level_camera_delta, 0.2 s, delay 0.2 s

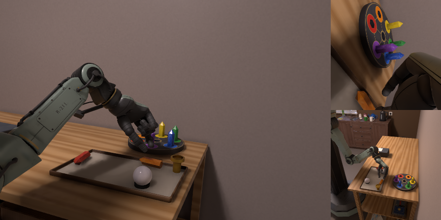R -40 228 708, 57 79 -24, 41 -1 91, 12, tips 19 34 149, 21 78 150, 8 52 90, -14 48 79. Base. Camera 1098, 1 16 99, 100 -7 0

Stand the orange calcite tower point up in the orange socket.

R509536496500499500493t500506500i500494500m500501499r500500500 B500500500
